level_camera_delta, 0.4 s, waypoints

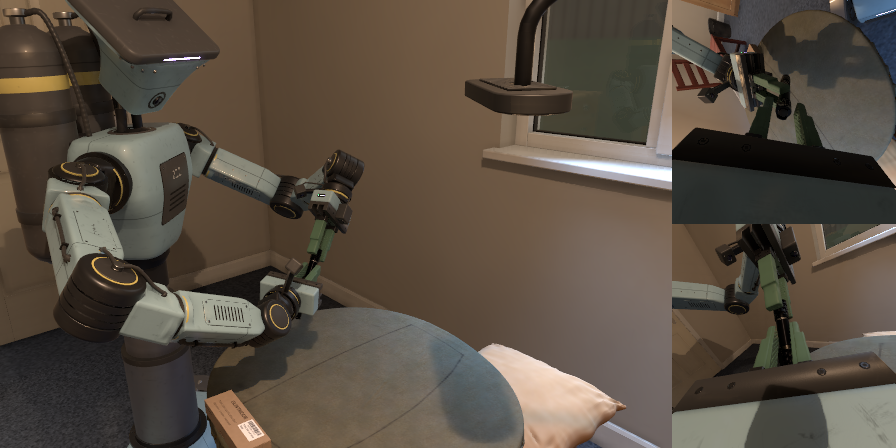R -68 454 1049, 34 -7 94, 94 13 -33, 17. L -53 427 1081, -31 71 -63, 36 70 62, 30. Camera 610, -1 32 95, 100 3 0

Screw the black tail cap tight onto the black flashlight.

R500500500499501499483 L501499501535421569500
